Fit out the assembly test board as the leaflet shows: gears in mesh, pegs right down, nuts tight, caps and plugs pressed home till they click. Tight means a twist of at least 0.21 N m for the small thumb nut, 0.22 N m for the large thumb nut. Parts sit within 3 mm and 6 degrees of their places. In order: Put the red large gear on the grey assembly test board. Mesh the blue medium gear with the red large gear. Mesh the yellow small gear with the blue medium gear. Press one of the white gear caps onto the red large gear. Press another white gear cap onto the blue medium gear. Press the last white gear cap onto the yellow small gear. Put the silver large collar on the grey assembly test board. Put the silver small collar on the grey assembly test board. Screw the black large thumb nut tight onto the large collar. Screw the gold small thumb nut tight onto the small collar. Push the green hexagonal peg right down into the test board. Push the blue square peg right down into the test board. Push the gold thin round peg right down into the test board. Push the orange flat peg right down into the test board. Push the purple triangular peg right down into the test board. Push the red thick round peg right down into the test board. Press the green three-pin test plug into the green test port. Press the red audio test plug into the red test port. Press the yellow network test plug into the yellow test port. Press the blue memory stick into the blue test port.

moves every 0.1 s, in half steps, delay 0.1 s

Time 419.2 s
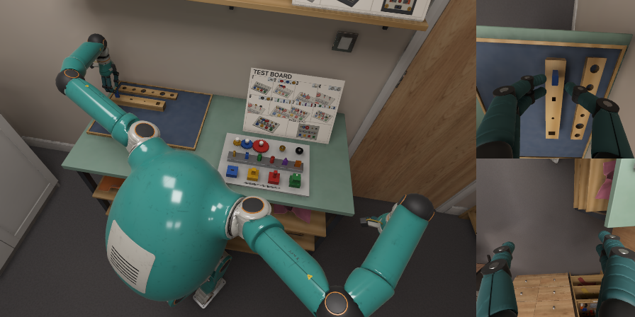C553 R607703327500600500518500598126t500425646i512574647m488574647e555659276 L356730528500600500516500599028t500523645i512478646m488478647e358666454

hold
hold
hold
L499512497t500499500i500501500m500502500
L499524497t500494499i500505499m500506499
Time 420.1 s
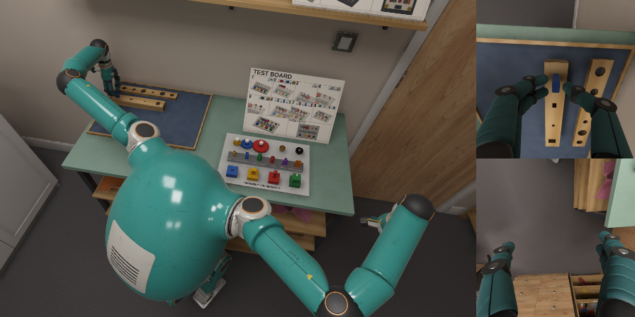C553 R607703327500600500518500598126t500425646i512574647m488574647e555659276 L356736528500600500517500599020t500519644i512481646m488482646e358666454

L500506500
Lm500499500
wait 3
Lt500495500i500505500m500505500
hold
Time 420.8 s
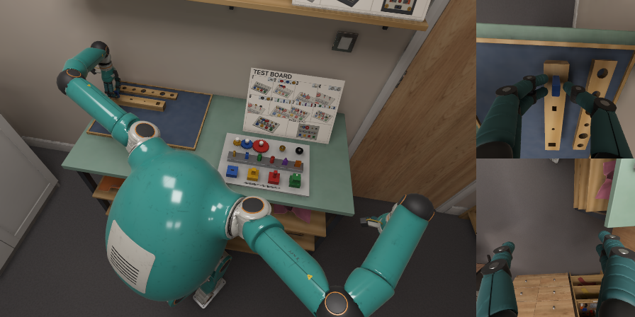C553 R607703327500600500518500598126t500425646i512574647m488574647e555659276 L356738528500600500517500599023t500520646i512481647m488480647e358666454

L500502500t500495500i500505500m500505500
Lt500495500i500506500m500505500
Lt500495500i500505500m500505500
Lt500495500i500506500m500505500
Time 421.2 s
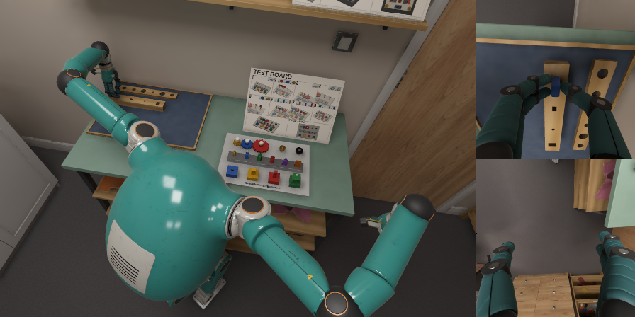C553 R607703327500600500518500598126t500425646i512574647m488574647e555659276 L356738528500600500517500599011t500514646i512486647m488486647e358666454

Lt500496499i500503499m500503499
L500500500t500490495i500508496m500507496
Lt500484492i500512494m500511495
Lt500483491i500513494m500513494
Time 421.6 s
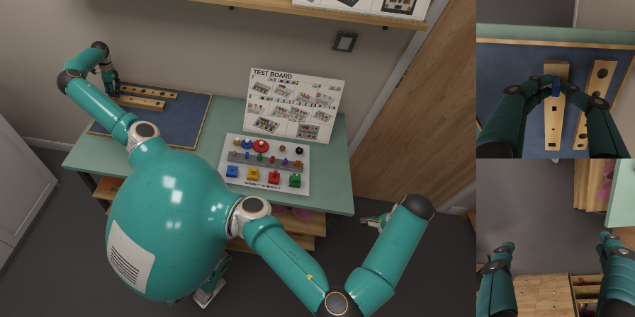C553 R607703327500600500518500598126t500425646i512574647m488574647e555659276 L356738528500600500517500599008t500513646i512488647m488488647e358666454

Lt500483492i500514494
hold
hold
L500484500
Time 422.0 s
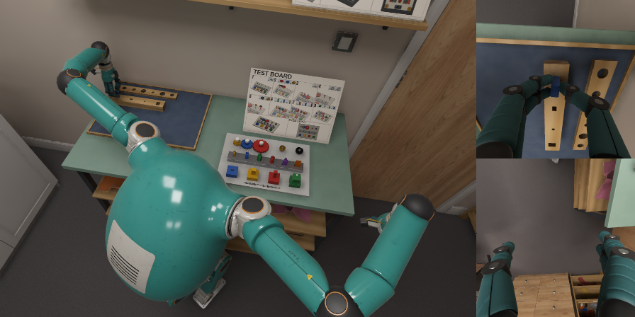C553 R607703327500600500518500598126t500425646i512574647m488574647e555659276 L356738528500600500517500599006t500512645i512489647m488488646e358666454

L505466498500502500500
L525454488499506502500
L551450478499514502500e487496477
L581460464500530500500e485498474
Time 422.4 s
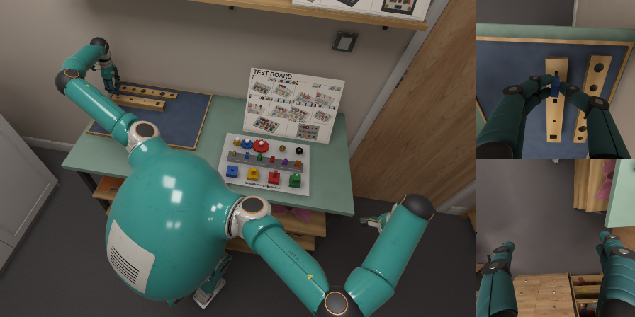C553 R607703327500600500518500598126t500425646i512574647m488574647e555659276 L358732527500600500519500598006t500512645i512489647m488488646e357665452

L607472458500546500500e489498478
L617484457500556500500e497500494
L620492460498562499500e503502506
L623498462498564499500e510502519
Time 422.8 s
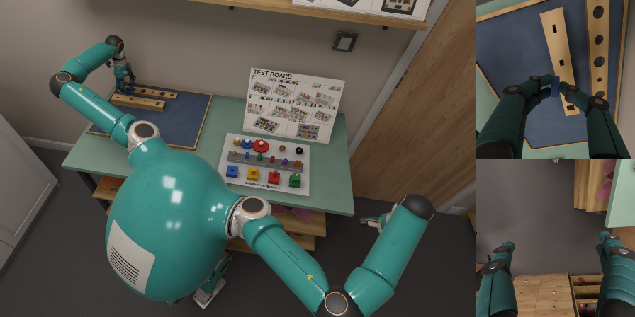C553 R607703327500600500518500598126t500425646i512574647m488574647e555660276 L383725517499600501554499584006t500512645i512489647m488488646e355665449

L621500466498562499500e517504532
L622500464498564499500
L622502464498564499500
L622502464498564499500
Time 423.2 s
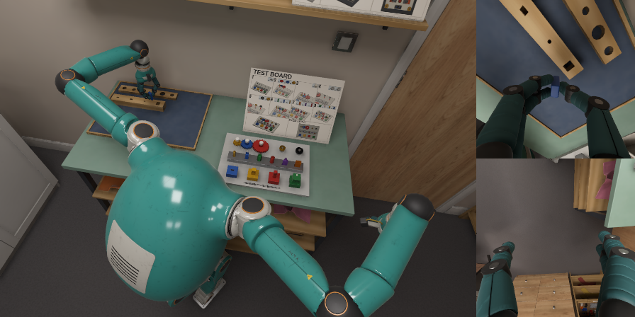C553 R607703327500600500518500598126t500425646i512574647m488574647e555659276 L407725511499600501584500554006t500512645i512489647m488488646e358665454

L619500462498562499500
L619500458498562499500
L620500456498564499500
L617500452498564499500
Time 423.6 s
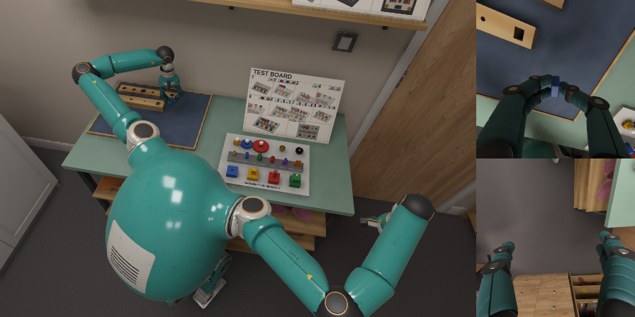C553 R607703327500600500518500598126t500425646i512574647m488574647e555659276 L434725502499600501600501509006t500512645i512489647m488488646e369666467

L613500448500562500500e580502557
L611500442501562498500
L608500436499562497500
L601502427498562499500
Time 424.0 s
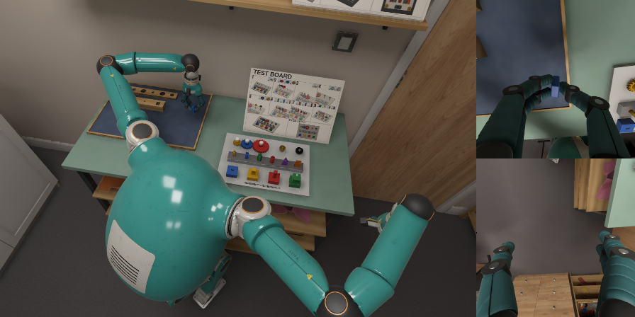C553 R607703327500600500518500598126t500425646i512574647m488574647e555659276 L460725491499600502592502460006t500512645i512489647m488488646e386667481

L597500418500564500500
L587500411500564500500e605498525
L578500406498562499500e603496515
L570500397498562499500e605494507
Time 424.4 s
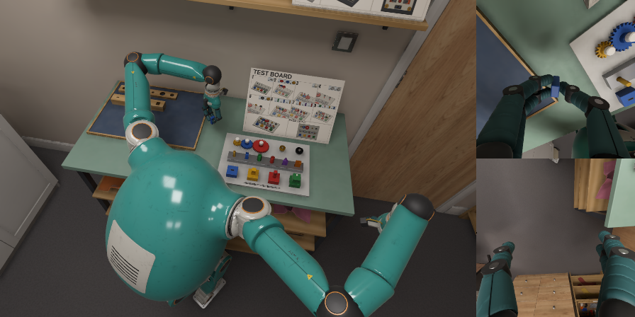C553 R608703327500600500518500598126t500425646i512574647m488574647e555659276 L481725473499600502562502422006t500512645i512489647m488488646e409668489

L562500390498562499500
L552502387500562500500
L543508384499560502500
L535514382497554501500
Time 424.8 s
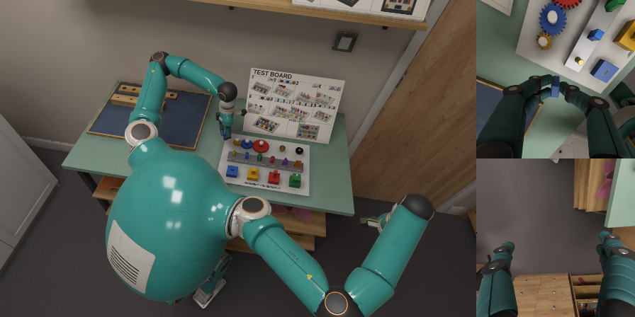C553 R607703327500600500518500598126t500425646i512574647m488574647e555660276 L496725449499600502519502402006t500512645i512489647m488488646e434668489

L526522389498542499500e599502469
L516532413498526499500
L509536441498512499500
L504532472
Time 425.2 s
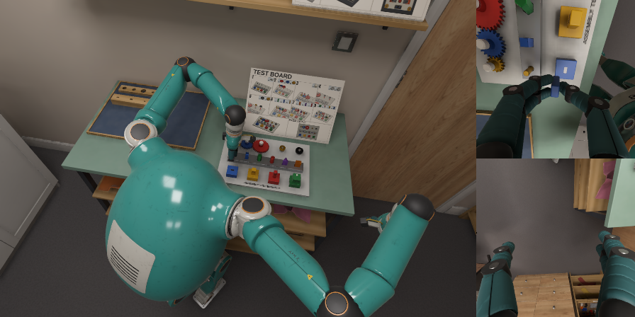C553 R608703327500600500518500598126t500425646i512574647m488574647e555659276 L502730426499600502486502401006t500512645i512489647m488488646e456669483

L500520491
L498512499500500500500
hold
hold
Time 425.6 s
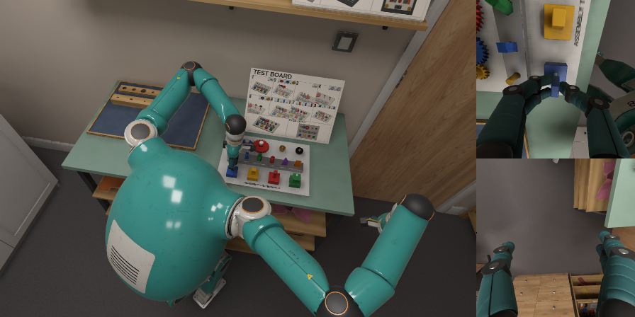C553 R607703327500600500518500598126t500425646i512574647m488574647e555659276 L503735422500600502484502401006t500512645i512489647m488488646e460672482

L502500501
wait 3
L500504500503498499500
L502508501505496498500
L502508501505496498500
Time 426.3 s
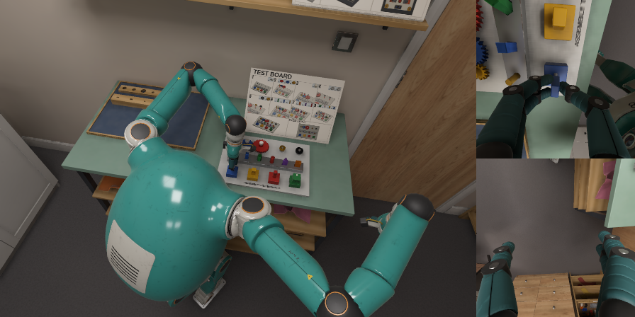C553 R607703327500600500518500598126t500425646i512574647m488574647e555659276 L503736422500600502485502401006t500512645i512489647m488488646e460672482

L501508498
L500512500
L500514500
hold
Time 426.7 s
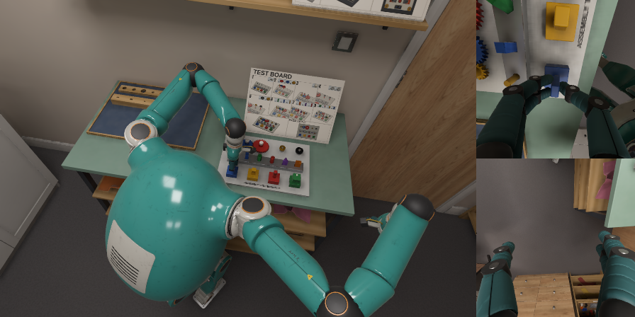C553 R607703327500600500518500598126t500425646i512574647m488574647e555659276 L503738422500600505487505401006t500512645i512489647m488488646e461672481

hold
hold
L500512500
L500518500
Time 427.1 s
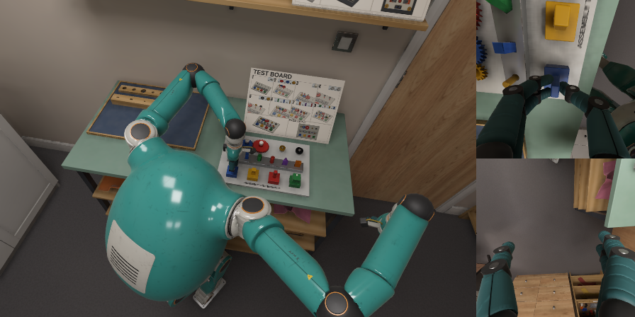C553 R607703327500600500518500598126t500425646i512574647m488574647e555659276 L503738422500600505487505401006t500512645i512489647m488488646e462673481

L499522502
L499526502
hold
hold
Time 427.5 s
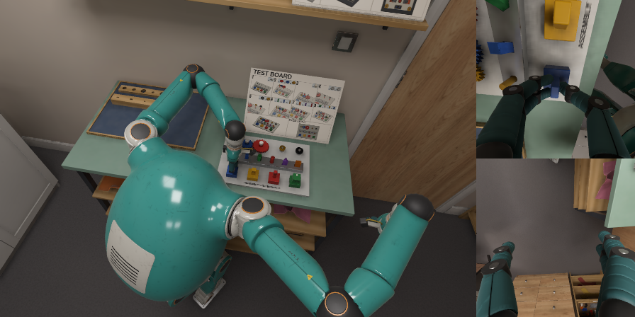C553 R607703327500600500518500598126t500425646i512574647m488574647e555659276 L503740422501600505487505401006t500511645i512489646m488488646e462674481

L501508503
L501502503
L502502501
hold
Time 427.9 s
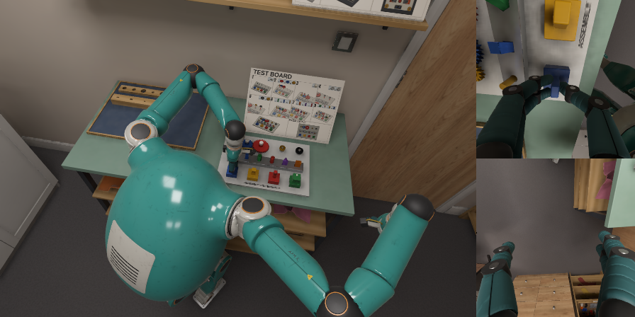C553 R607703327500600500518500598126t500425646i512574647m488574647e555659276 L503740422500600505487505401006t500511645i512489646m488488646e462674481

hold
Lt500492497i500507498m500507498
Lt500499500i500501500m500501500
Lt500501500i500499500m500499500
Lt500503500i500497500m500497500
Lt500503500i500496500m500496500
Lt500506500i500494500m500494500
Lt500506500i500495500m500496500
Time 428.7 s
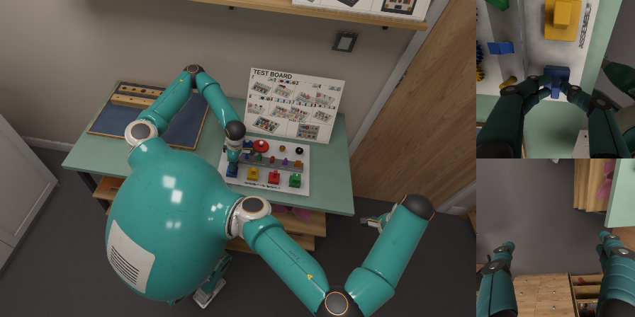C553 R607703327500600500518500598126t500425646i512574647m488574647e555659276 L503740422500600505487505401014t500515645i512485647m488484646e462674481

Lm500497500
hold
hold
L500494500
L500482500498500499500
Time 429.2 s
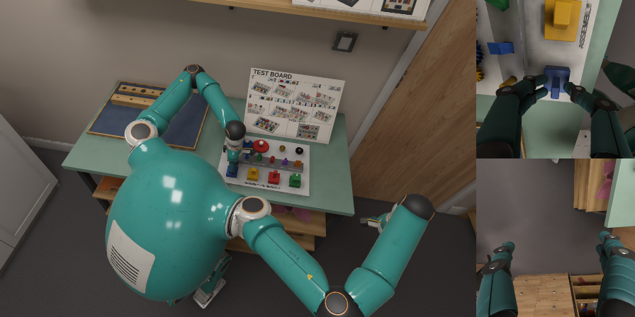C553 R607703327500600500518500598126t500425646i512574647m488574647e555659276 L503740422500600505487505401023t500521645i512481647m488480647e462674481

L499470502496500500500
L499460502495500502500
L500462504496500500500
L500476513
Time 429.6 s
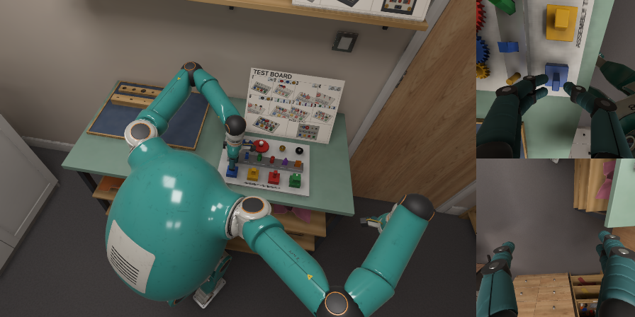C553 R607703327500600500518500598126t500425646i512574647m488574647e555659276 L503734422500600502487502401023t500521645i512481647m488480647e460671482

L501490514497500501500e485492506
L501498507
hold
hold
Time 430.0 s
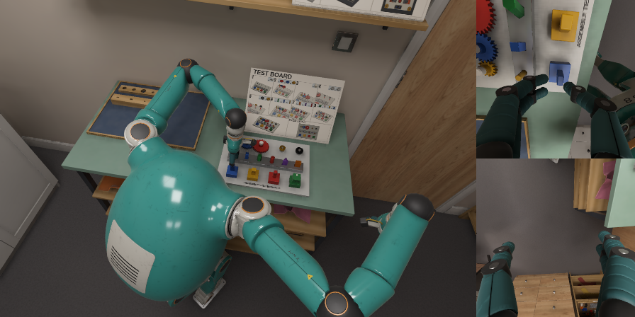C553 R607703327500600500518500598126t500425646i512574647m488574647e555659276 L503731424500600500487500401023t500521645i512481647m488480647e457670483

Lt500496500i500505500m500504500
Lt500495500m500505500
Lt500495500i500506500m500505500
Lt500495500i500506500m500505500
Lt500495500i500506500m500505500
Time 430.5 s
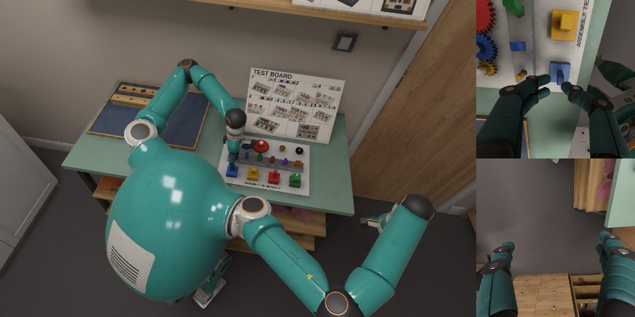C553 R607703327500600500518500598126t500425646i512574647m488574647e555659276 L503731424500600500487500401014t500516645i512485647m488484647e457670483

Lt500495500i500506500m500505500
Lt500495500i500506500m500505500
Lt500495500i500506500m500505500
Lt500495500m500505500
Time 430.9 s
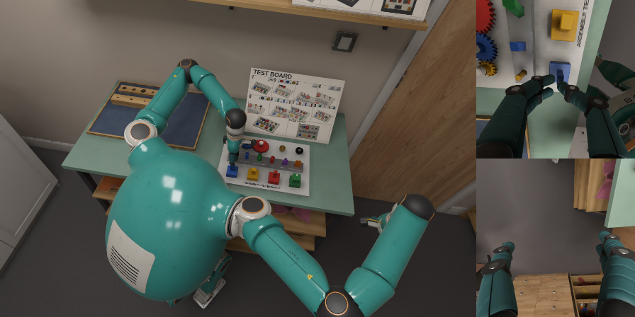C553 R607703327500600500518500598126t500425646i512574647m488574647e555659276 L503731424500600500487500401002t500510645i512492647m488490647e457670483

Lt500498499i500502499m500502499
Lt500495498i500505498m500504498
Lt500492496i500507496m500507497
Lt500490495i500508496m500508497
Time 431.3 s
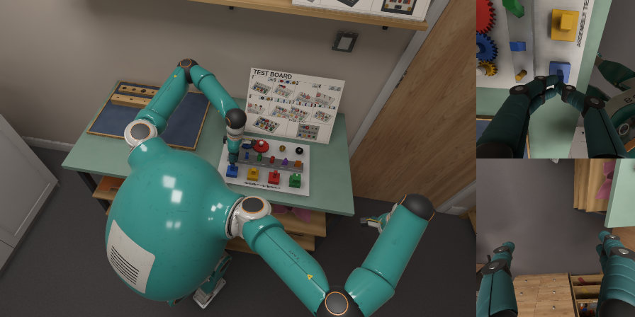C553 R607703327500600500518500598126t500425646i512574647m488574647e555659276 L503731424500600500487500401000t500506645i512497646m488495646e457670483

Lt500497499i500503499m500502500
L499508502t500499500i500501500m500500501
L501516503
L502518501
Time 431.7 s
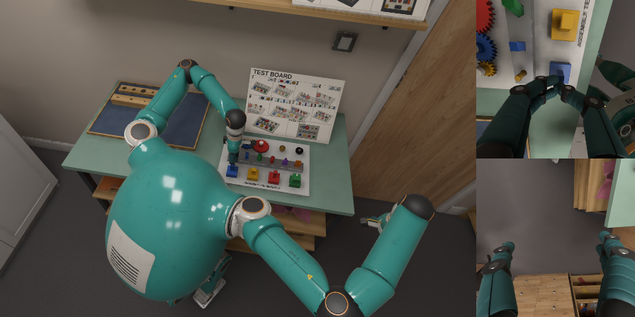C553 R607703327500600500518500598126t500425646i512574647m488574647e555659276 L503732425500600500487500401000t500505645i512497646m488496646e457670483

L500516500m500501499
L500518500
L499524502t500496498i500505498m500504498
L501524503t500493497i500508496m500507497
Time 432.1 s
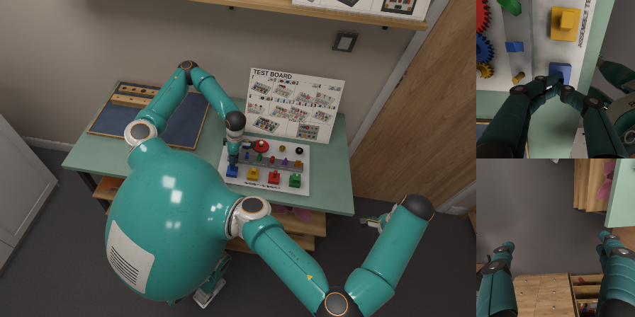C553 R607703327500600500518500598126t500425646i512574647m488574647e555659276 L503734424501600500487500401000t500503643i512496647m488495646e457672483

L500520504t500495499i500509496
L500508504t500499501i500505498m500504499
L501496503t500498500i500506497m500504498
L499490502t500497499m500505498
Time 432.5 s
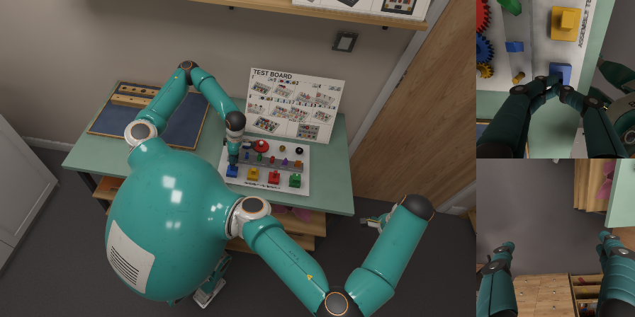C553 R607703327500600500518500598126t500425646i512574647m488574647e555659276 L503734425500600500487500401000t500502643i512497646m488496646e457672483

L500488500t500495498i500507497
L500490500t500494497m500506497
Lt500493497i500507497
Lm500506497
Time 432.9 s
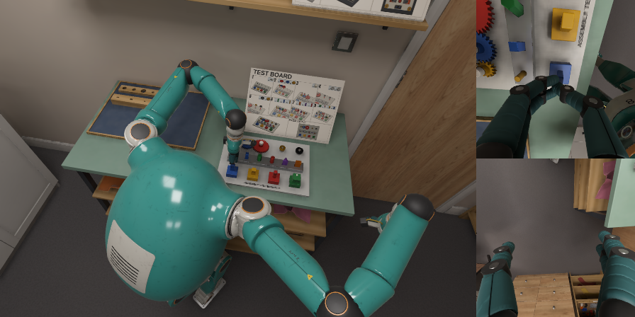C553 R607703327500600500518500598126t500425646i512574647m488574647e555659276 L503732425500600500487500401000t500502643i512497646m488496646e457671483

hold
hold
L500482500t500497498i500504497m500503498
L500462500t500511501i500490500m500490500
L500440500t500526502i500478501m500481501
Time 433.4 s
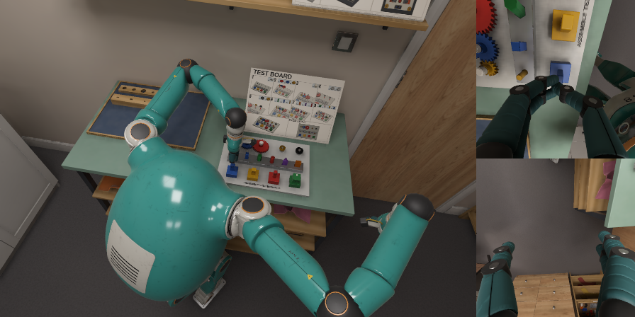C553 R607703327500600500518500598126t500425646i512574647m488574647e555659276 L503729425500600500487500401000t500503643i512496646m488496646e456670483

L500422500t500530502i500472501m500477501e491452488
L499406502t500522501m500479501e483444489
L496396503e482446488
L491398504i500495500e481448485
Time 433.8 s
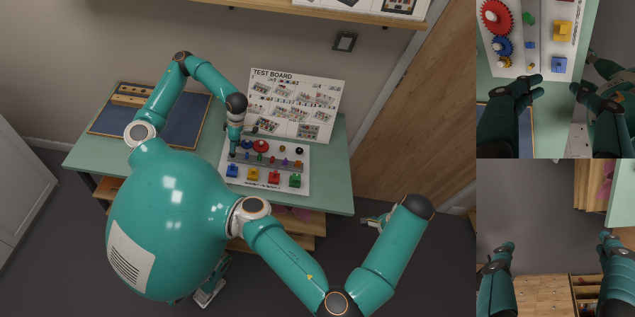C553 R607703327500600500518500598126t500425646i512574647m488574647e555660276 L503711425501600500487500401044t500532645i512470647m488472647e454660481

L486412508m500497500
L477448513
L471484516
L480504512
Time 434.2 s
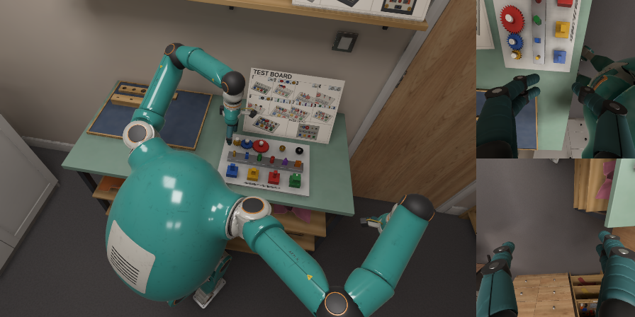C553 R607703327500600500518500598126t500425646i512574647m488574647e555660276 L499695427501600500487500401050t500534645i512467647m488468647e448652479

L490510506
L497508501
L500504500
hold
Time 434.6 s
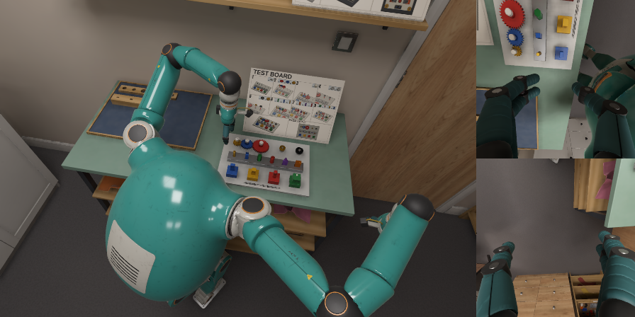C553 R607703327500600500518500598126t500425646i512574647m488574647e555660276 L496697428500600500487500401050t500534645i512467647m488467647e445653481

hold
hold
L505520496t500492500i500509500m500508500
L510544490t500488500i500512500m500512500
L517570486500502500500t500489500
